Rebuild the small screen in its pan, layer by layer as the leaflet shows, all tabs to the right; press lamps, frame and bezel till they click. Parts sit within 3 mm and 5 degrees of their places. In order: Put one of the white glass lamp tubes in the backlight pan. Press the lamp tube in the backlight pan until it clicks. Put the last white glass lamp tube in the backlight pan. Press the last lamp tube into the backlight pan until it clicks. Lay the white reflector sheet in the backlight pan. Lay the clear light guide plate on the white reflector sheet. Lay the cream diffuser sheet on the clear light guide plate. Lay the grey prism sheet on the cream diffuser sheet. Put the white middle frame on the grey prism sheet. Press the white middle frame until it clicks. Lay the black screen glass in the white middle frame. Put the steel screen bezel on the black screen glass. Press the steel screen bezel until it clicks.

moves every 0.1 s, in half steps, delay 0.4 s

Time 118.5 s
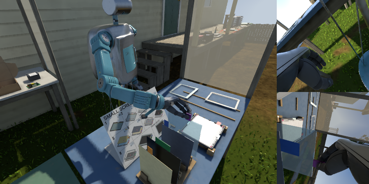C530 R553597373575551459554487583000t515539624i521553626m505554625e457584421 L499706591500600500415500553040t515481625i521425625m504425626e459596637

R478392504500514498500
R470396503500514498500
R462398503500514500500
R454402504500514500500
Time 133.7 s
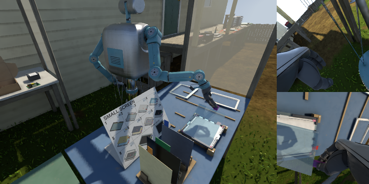C530 R617631428540547421538570561000t514539624i521553625m504555625e528597481 L443706619500600500423500436040t515481625i521425625m504425626e387596596

R452456450526500473500e482486489
R450460448528500473500
R450466446528500473500
R447470444528500473500
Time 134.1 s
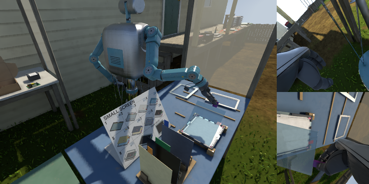C530 R609619419549553431550548572000t514539624i521553625m504555625e521592477 L443706619500600500423500436040t515481625i521425625m504425626e387596596

R445476443528500473500
R443482443528502475500
R445490445526502477500
R448494450522500478500
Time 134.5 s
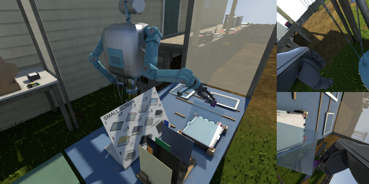C530 R598612408561555442557521580000t514539624i521553625m504555625e519588473 L443706619500600500423500436040t515481625i521425625m504425626e387596596

R457488467515500481500t509536480
R467476484508500486500
R475466496503500491500
R481464506497500494500
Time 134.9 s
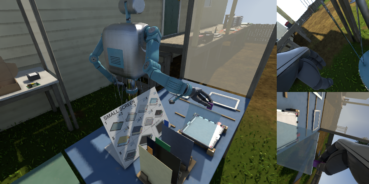C530 R587608397571552453558494581000t514539624i521553625m504554625e523578465 L443706619500600500423500436040t515481625i521425625m504425626e387596596

R487474506
hold
hold
hold
